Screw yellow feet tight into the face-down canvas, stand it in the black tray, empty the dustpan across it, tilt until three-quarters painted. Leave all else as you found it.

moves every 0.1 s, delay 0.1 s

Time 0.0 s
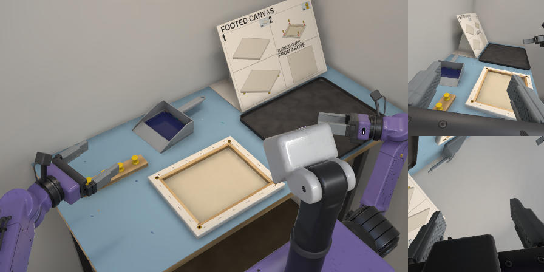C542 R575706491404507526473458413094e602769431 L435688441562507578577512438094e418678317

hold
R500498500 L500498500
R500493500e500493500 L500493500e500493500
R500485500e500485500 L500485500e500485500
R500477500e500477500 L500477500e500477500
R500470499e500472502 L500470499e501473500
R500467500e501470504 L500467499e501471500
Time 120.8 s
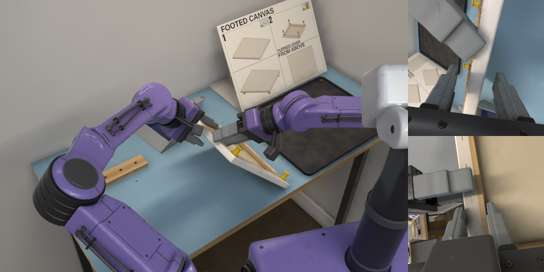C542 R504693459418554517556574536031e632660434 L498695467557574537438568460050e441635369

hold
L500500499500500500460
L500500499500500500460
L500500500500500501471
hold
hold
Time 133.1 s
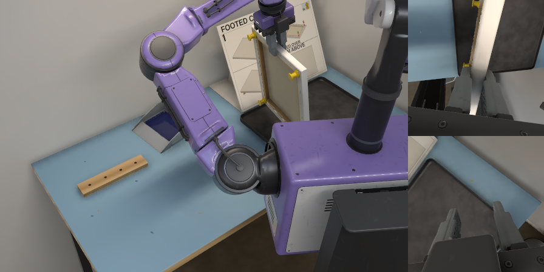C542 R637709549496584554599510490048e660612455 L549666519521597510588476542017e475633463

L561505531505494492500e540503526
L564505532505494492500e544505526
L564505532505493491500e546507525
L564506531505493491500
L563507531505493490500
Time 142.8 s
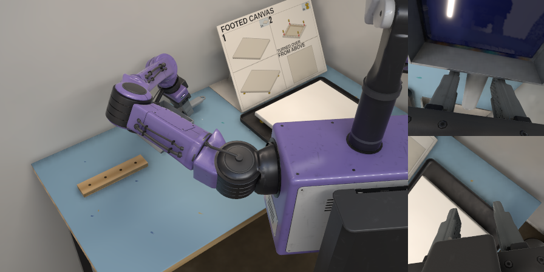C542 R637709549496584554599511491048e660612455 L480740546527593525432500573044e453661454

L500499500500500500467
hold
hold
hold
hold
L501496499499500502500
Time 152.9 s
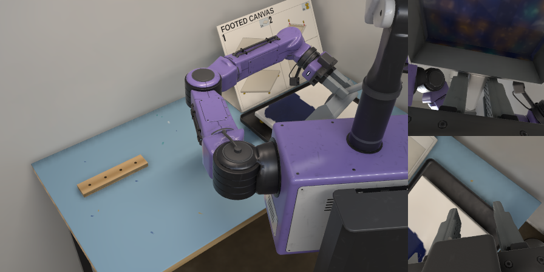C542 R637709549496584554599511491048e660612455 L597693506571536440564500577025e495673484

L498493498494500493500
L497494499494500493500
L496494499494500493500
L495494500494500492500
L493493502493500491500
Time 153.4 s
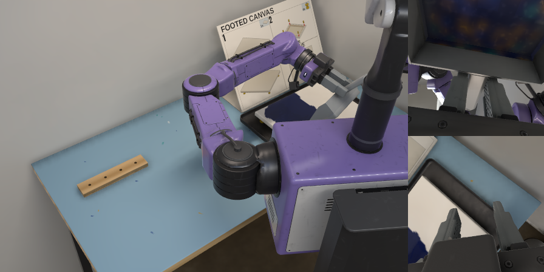C542 R637709549496584554599511491048e660612455 L596690505575523437564500577025e493677483

L492493503492500490500
L491494504492500490500
L491494504492501490500
L490494505492500490500
L490496505492500490500
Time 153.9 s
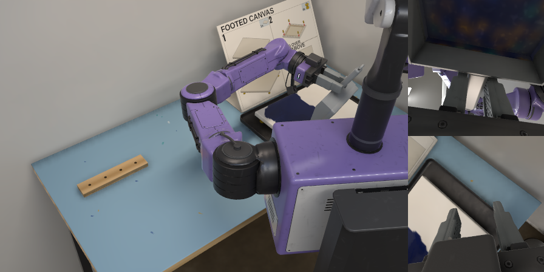C542 R637709549496584554599511491048e660612455 L593688507576505436565500576025e492683482

L491496505492500490500
L493498503
hold
L499500500499500499500
hold
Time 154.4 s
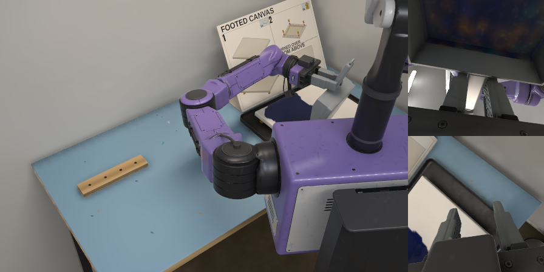C542 R637709549496584554599511491048e660612455 L590687508576494436564499576025e492687481

hold
hold
L497499502497500497500
L493498504495500494500
L491498505493500491500
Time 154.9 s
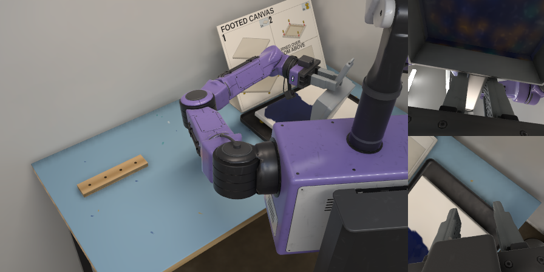C542 R637709549496584554599511491048e660612455 L589687509576490436564500577025e492688481

L490499506492500491500
L490500506492500491500
L490501506492501491500
L490501506492500490500
L490501506492500490500
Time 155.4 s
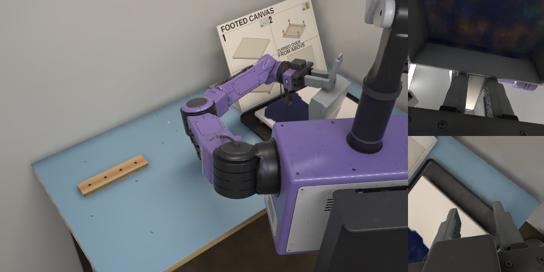C542 R637709549496584554599511491048e660612455 L585687511574474438564500576025e493694480

L492502505494500492500
L494502503495500494500
L495501502496500495500
L496501502497500496500
L496501502497500496500
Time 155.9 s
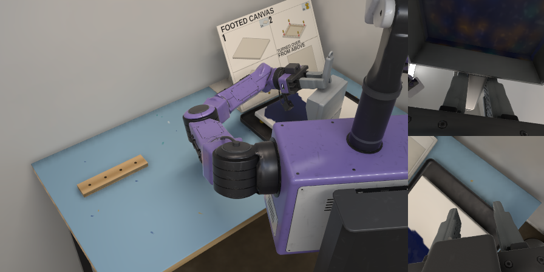C542 R637709549496584554599511491048e660612455 L582688513571462440564500577025e495698478

L497501502497500496500
L498501501
L499500500
hold
hold
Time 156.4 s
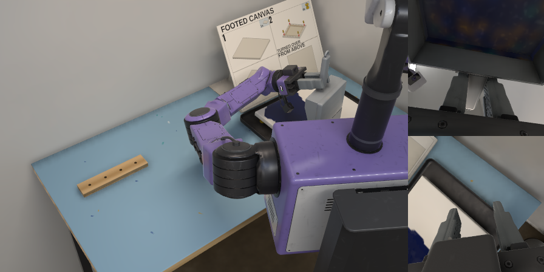C542 R637709549496584554599511491048e660612455 L582688514570458441564500577025e495699478

hold
hold
hold
hold
hold
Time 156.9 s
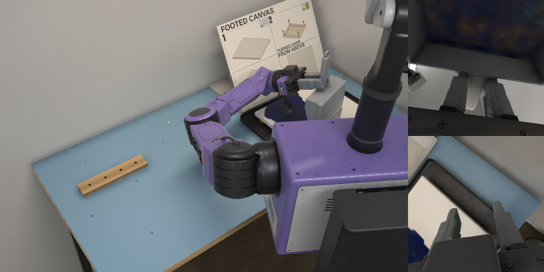C542 R637709549496584554599511491048e660612455 L582688514570458441564500577025e495699478

L500500499
hold
hold
hold
hold
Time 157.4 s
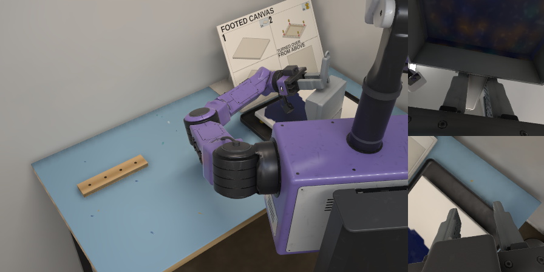C542 R637709549496584554599511491048e660612455 L582688513570458441564500577025e495699478

hold
hold
hold
hold
hold
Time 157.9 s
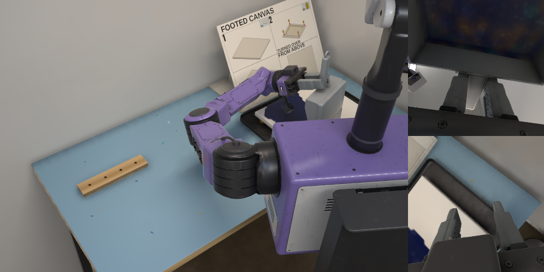C542 R637709549496584554599511491048e660612455 L582688513570458441564500577025e495699478

hold
hold
hold
L505499497504500505500e498496501
L512498494509500511500
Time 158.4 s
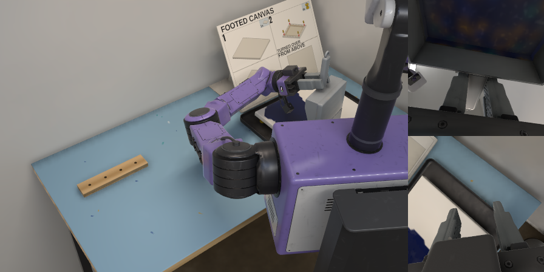C542 R637709549496584554599511491048e660612455 L582688513570459441564500577025e495699478

L519497489516500519500
L524497487520500524500
L525499487523500528500
L524502490524500529500
L521508494525500529500
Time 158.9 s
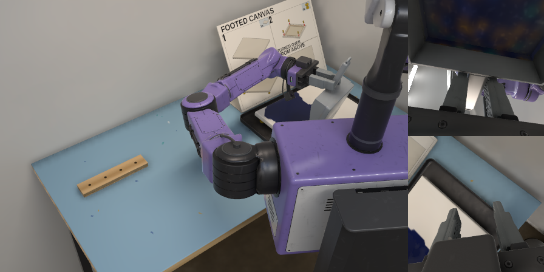C542 R637709549496584554599510490048e660612455 L591688509576500435565500576025e493685482

L517513499525499529500
L512519506525499529500
L506523513525499529500
L498528521524500530500e521466503
L493532527524500530500
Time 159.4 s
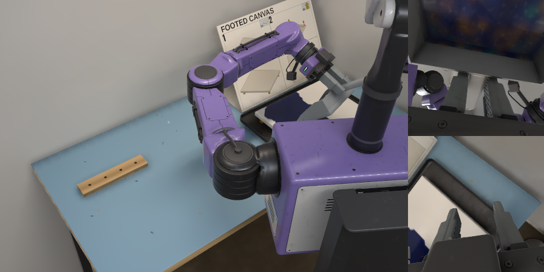C542 R637709549496584554599510490048e660612455 L596696511565552445565499576025e498667484

L491538528524500530500
L491542525525500529500
L493546520525500529500
L492547514524498528500
L477541507517489522500
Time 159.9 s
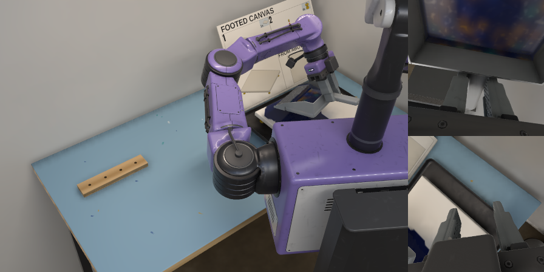C542 R637709549496584554599510490048e660612455 L592713521535589470565500576025e509658484

L458532502510478514500e463484492
L438520501504470506500e438485486
L428510501501467502500e431487480
L425504504500467501500
L426502506499468501500
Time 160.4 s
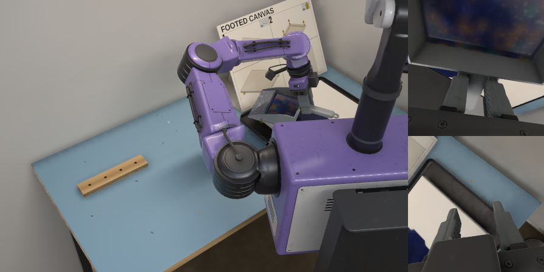C542 R637709549496584554599510491048e660612455 L569722523531595491531499595025e488651478

L427501510499469501500
L426501512499471500500e451494468
L425501515499472500500e456499469
L425501516499473500500e460504470
L425501518500474501500
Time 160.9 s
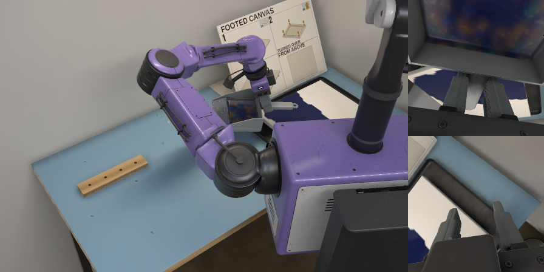C542 R637709549496584554599511491048e660612455 L539722528533594504489500599025e467649466

L426501519500475501500
L427500521500475501500
L427500522500476500500
L426501522499477500500e483507482
L426501523500478501500e486509486
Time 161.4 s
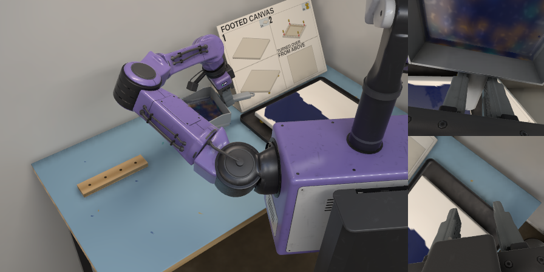C542 R637709549496584554599511491048e660612455 L509723537529594515455500590025e457651456

L426502523500478501500
L430504522500479501500
L443516518500483500500
L460529513501488499500
L478540507502494499500
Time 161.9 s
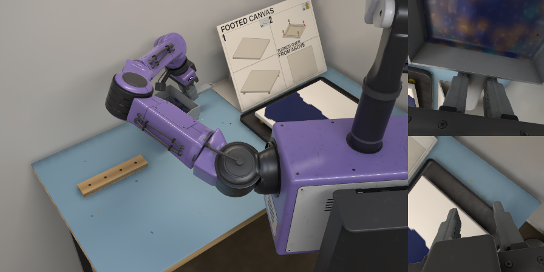C542 R637709549496584554599511491048e660612455 L482727545525594521433501574025e454655453

L490541503
L498534500502500499500
L501524499502500499500
L501513499
L501506499501500499500
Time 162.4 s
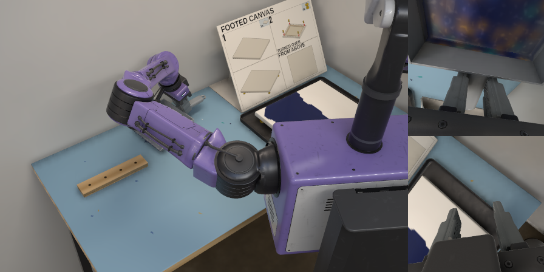C542 R637709549496584554599510491048e660612455 L480740546526593525431500573025e453660455

hold
hold
hold
hold
hold
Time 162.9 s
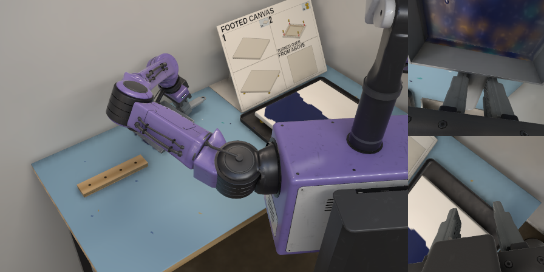C542 R637709549496584554599511491048e660612455 L480740546526593525432500573025e453660454

hold
hold
hold
hold
hold
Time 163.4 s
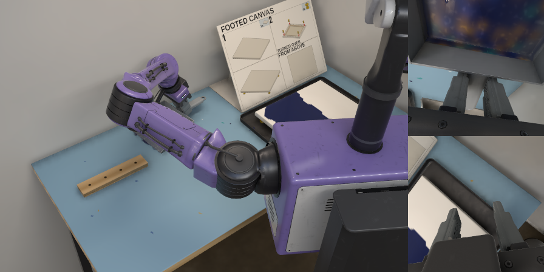C542 R637709549496584554599511491048e660612455 L480740546526593525432500573025e453660454

hold
hold
hold
hold
hold
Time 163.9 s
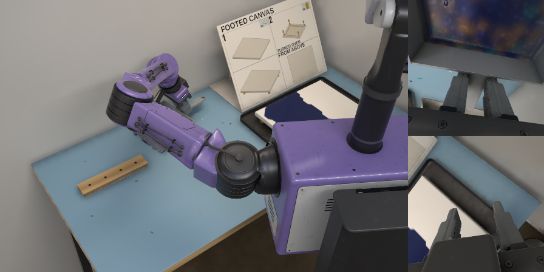C542 R637709549496584554599511491048e660612455 L480740546526593525432500573025e453660454

L500501500500500500525
hold
hold
hold
L499494499501503501500
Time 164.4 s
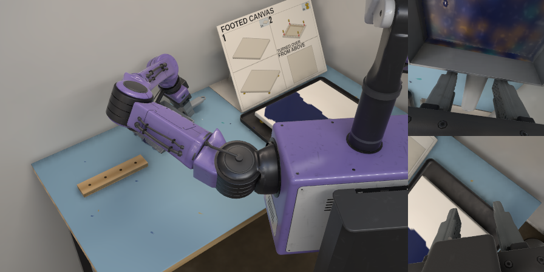C542 R637709549496584554599510491048e660612455 L480741546526593525432500573050e453660454

L495482495503509503500e493500490
L493468490506519505500
L492456483508529508500
L503454476512536509500
L524460468516540507500
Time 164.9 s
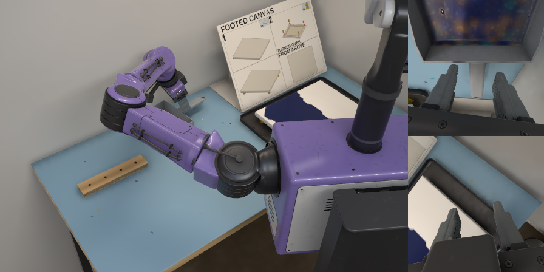C542 R637709549496584554599510491048e660612455 L478728541526593526454489588050e449659447

L547472463520542503500
L564482463525542499500
L572488465528541497500
L576490466532540496500
L577490466534539497500
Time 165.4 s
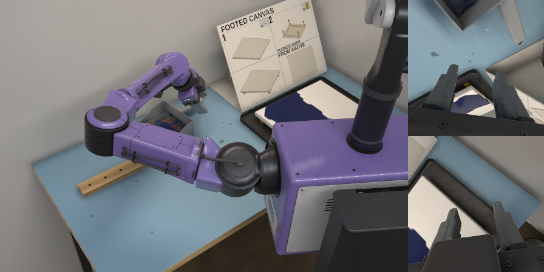C542 R637709549496584554599511491048e660612455 L501720527543582537509455589050e442663432

L577490466537537497500
L576489466539534498500
L576490466541532499500
L571494469537526499500
L561502476527516496500e502507513
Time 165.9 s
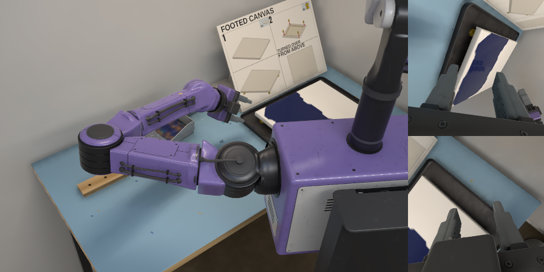C542 R637709549496584554599510491048e660612455 L532716514565558549541419541050e440668426

Re500501501 L552510482516508492500e504512519
Re500500500 L541522489508503491500e505519523
L531533496504502493500e507526524
L522539501
L515539504
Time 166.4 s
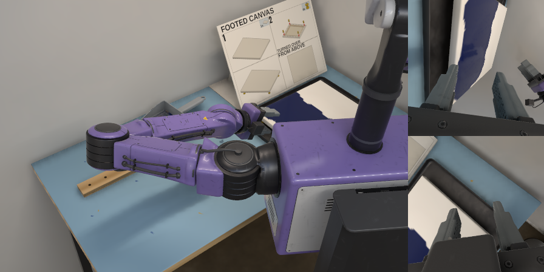C542 R637709549496584554599510490048e660612455 L548725510573544552537410525050e443675435

L510529504
hold
hold
hold
hold
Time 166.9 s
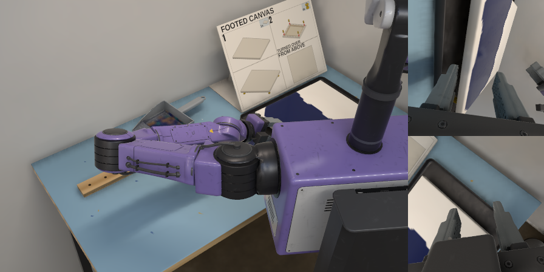C542 R637709549496584554599511491048e660612455 L551732511574544552536410525050e444681438

hold
L509507506
L518514512
L525518517
L526516519
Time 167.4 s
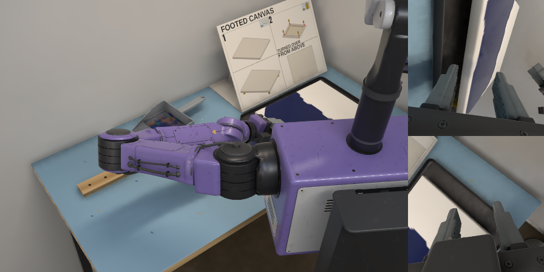C542 R637709549496584554599510491048e660612455 L555736514574544552536410525050e447686443

L524512517
L520509514
L513505509
hold
L502497502e501504499
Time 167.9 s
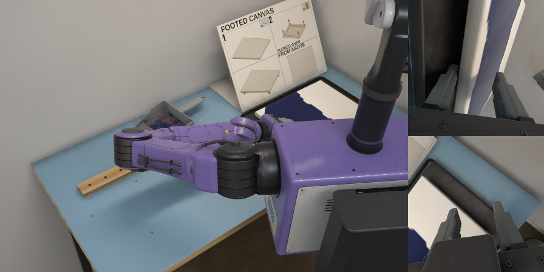C542 R637709549496584554599510491048e660612455 L563739519574544552536410525050e453691450

L501492500e499501498
L502484500
L503476501
L504468503
L506464504
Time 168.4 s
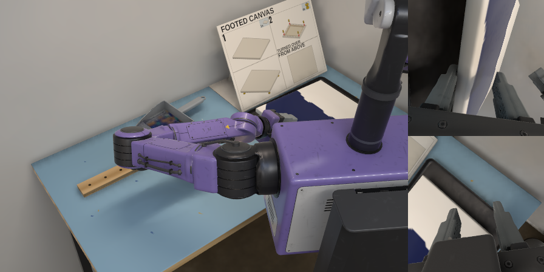C542 R637709549496584554599510491048e660612455 L563733519573544552536410525050e452689451

L508460506
L510460507
L512460508
L513461509499500501500
L515463510498500504500
